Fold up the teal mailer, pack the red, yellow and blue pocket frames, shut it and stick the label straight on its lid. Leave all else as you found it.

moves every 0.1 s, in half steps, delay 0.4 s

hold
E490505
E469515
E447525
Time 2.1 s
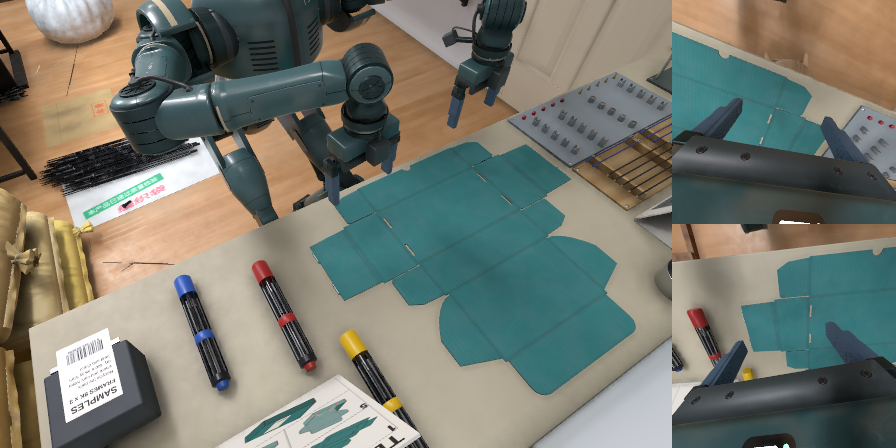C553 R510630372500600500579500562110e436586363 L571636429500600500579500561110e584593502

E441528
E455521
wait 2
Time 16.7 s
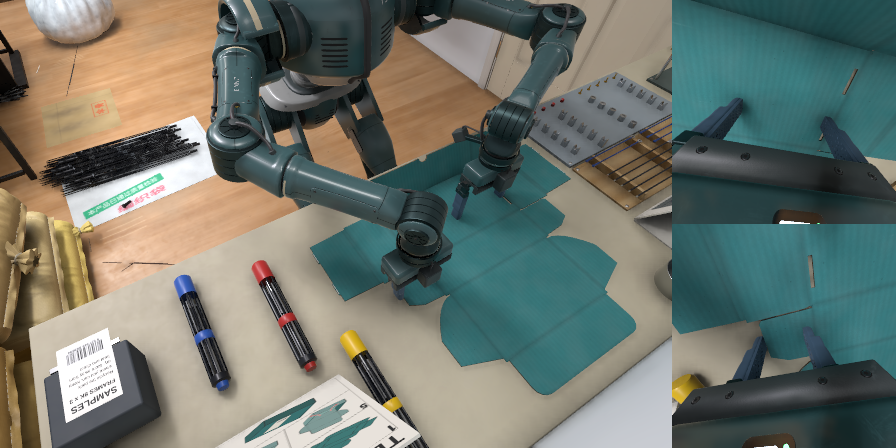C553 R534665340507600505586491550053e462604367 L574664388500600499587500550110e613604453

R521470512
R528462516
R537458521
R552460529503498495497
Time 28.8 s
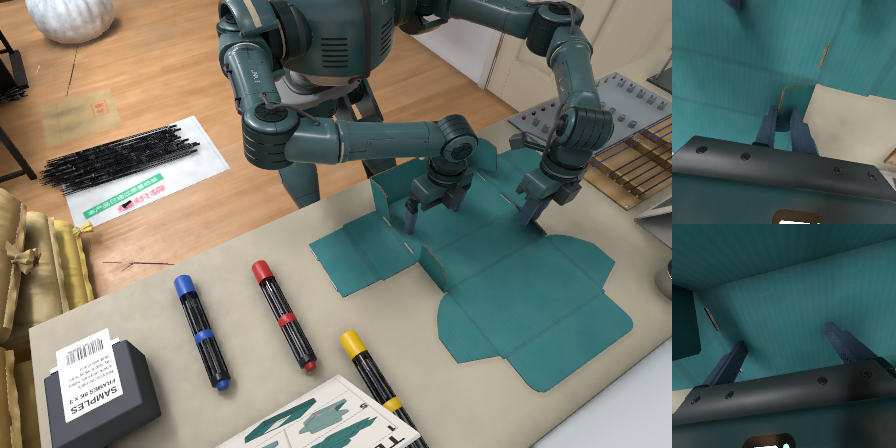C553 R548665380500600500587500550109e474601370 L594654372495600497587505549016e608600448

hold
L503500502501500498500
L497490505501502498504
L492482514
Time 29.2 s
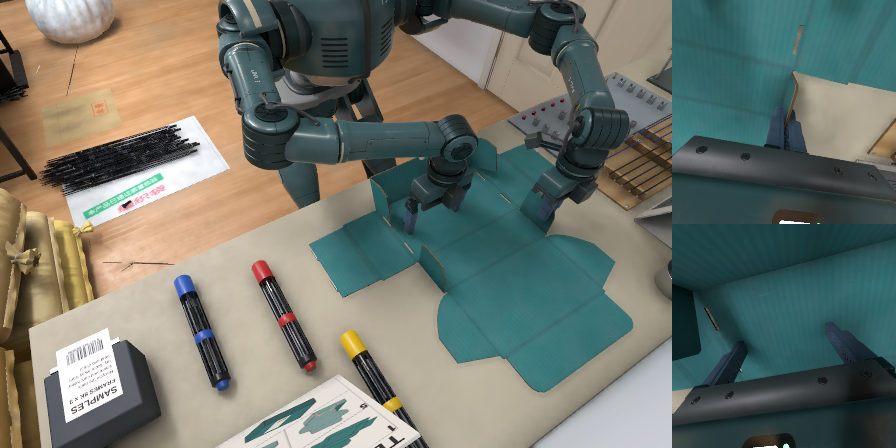C553 R548665380500600500587500550109e474601370 L602656374499600499587501550003e610601449

L485474522
L482472529504502500504
L478474536
L473478540
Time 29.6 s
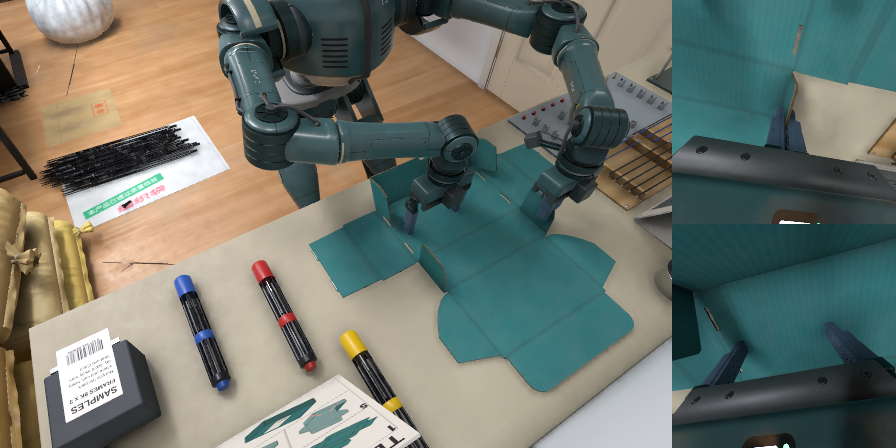C553 R548665380500600501586500550109e474600370 L602656374499600498587502550002e611600450

L469486542
L468494544
L468504544504504505500
L470514541501504503500
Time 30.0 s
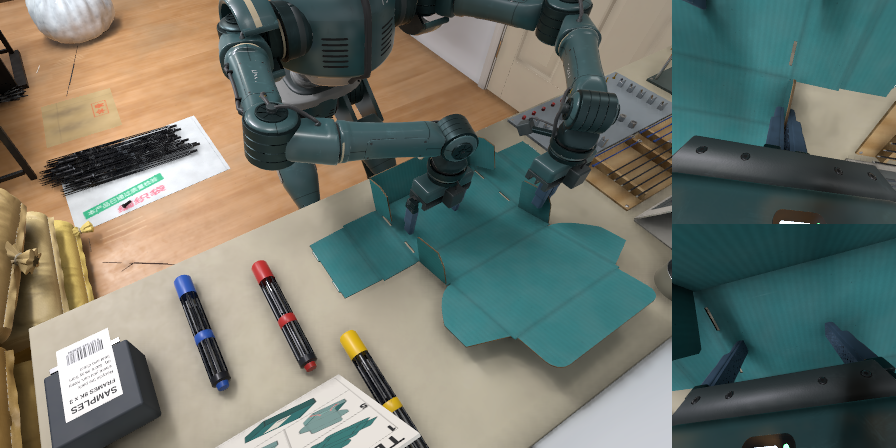C553 R548665381500600501585500552109e474600370 L599652380501600498586500550003e614598455

L472522537497504498500
L476526530491504492500
L479530525486504492500
L484532521484504491500
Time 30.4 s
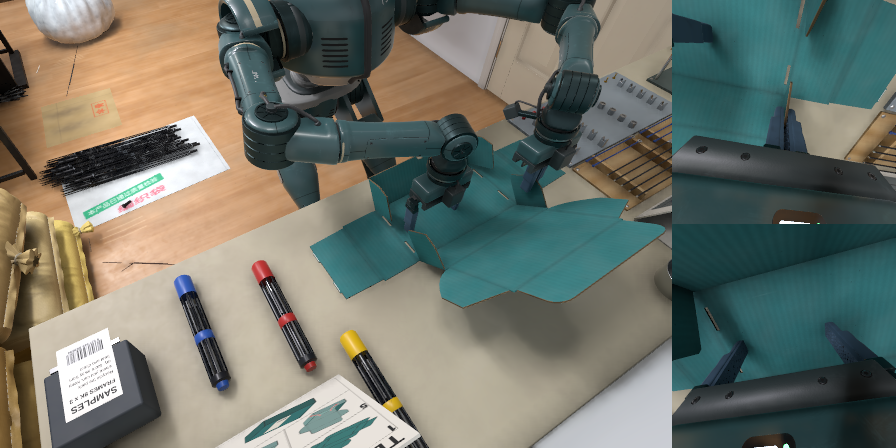C553 R548665381500600501585500553109e474601370 L595650388502600496586501551004e619597461

R495532497 L486534517483504490500
R498514495499508502500 L487534511484504491500
R500490491500510500500 L489532507486502492500
R494462494500520500500 L494528503493502496500
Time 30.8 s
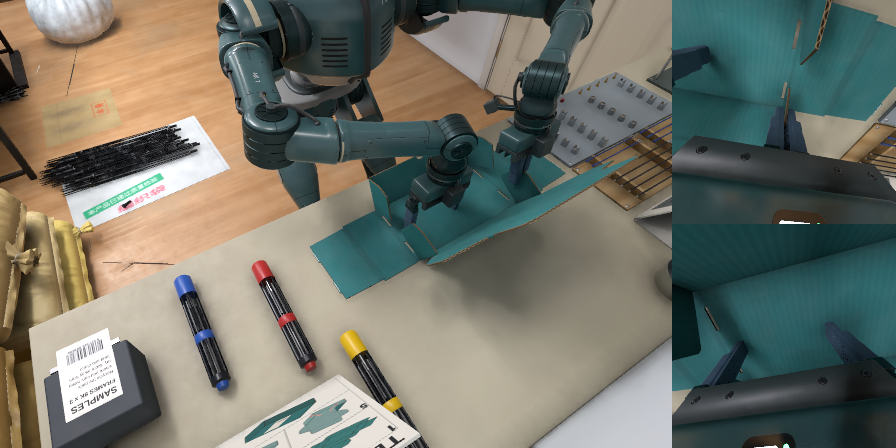C553 R548665381500600501585500553109e474601370 L591652394508598485586501551003e622598469

R488436505498530499500
R482428508500536500500 L497518501
R480430507502536501500
R481436505502534501500
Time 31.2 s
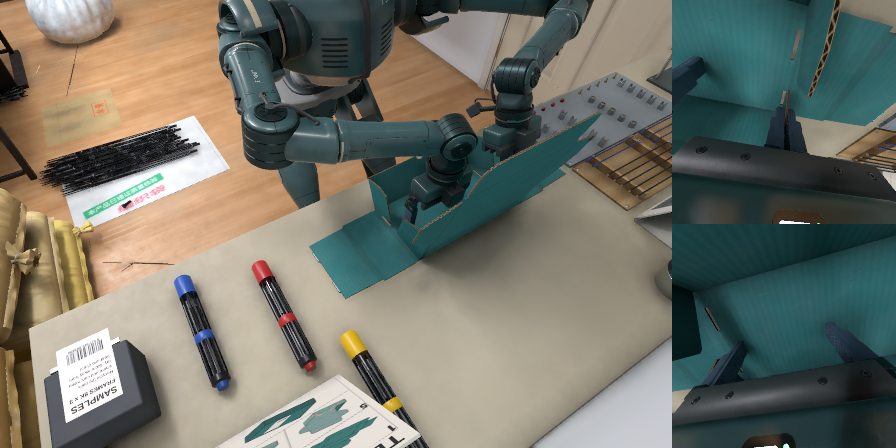C553 R548665380500600501586500551109e474600370 L589655397517594469586501550003e625599474

R482446504500534500500
R484464500501534503500
R484478496501534503500
R483490493502536501500
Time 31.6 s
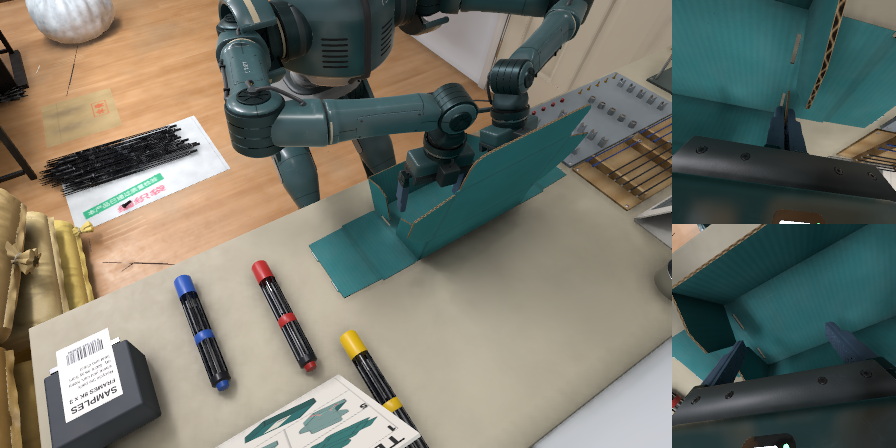C553 R544650381500600500596500528109e470592369 L589655397518593468587500550003e625600474

R484498491502534501500
R485502489501534503500
R485502489501534503500e484490500
R485502489502534501500
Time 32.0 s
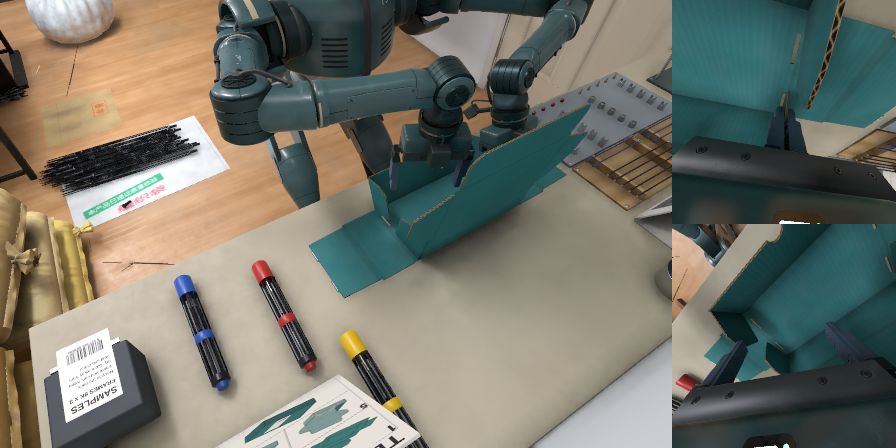C553 R540640382499600500600501502109e466588369 L589655397518593468587501550003e625600474

R487502490502534501500
R487500490501534503500
R484500491501534503500
R484502491502534501500
